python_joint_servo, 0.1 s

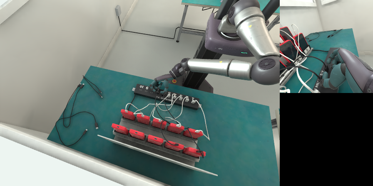R joints -10 89 -47 122 11 -61 121, 430 -312 49, 77 -7 -64, -2 -100 8, 17, tips 16 23 106, 18 67 108, 6 43 73, -10 40 63, -22 40 58. Torso joints 743. Base. Camera 789 -274 754, -42 -18 -89, -29 96 -6
arm.servo_j([-0.168, 1.546, -0.819, 2.132, 0.194, -1.067, 2.117])
arm.gripper.move(0.017)
arm.move_thumb(0.016, 0.023, 0.106)
arm.move_index(0.018, 0.067, 0.108)
arm.move_middle(0.006, 0.043, 0.073)
arm.move_ring(-0.010, 0.040, 0.063)
arm.move_little(-0.022, 0.040, 0.058)
torso.move(0.743)
base.move(0.000, 0.000, 0.000)

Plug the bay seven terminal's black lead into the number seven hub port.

arm.servo_j([-0.154, 1.451, -0.814, 2.155, 0.142, -1.003, 2.165])
arm.move_thumb(0.017, 0.023, 0.107)
arm.move_index(0.017, 0.067, 0.108)
arm.move_middle(0.006, 0.043, 0.074)
arm.move_ring(-0.010, 0.040, 0.065)
arm.move_little(-0.022, 0.040, 0.059)
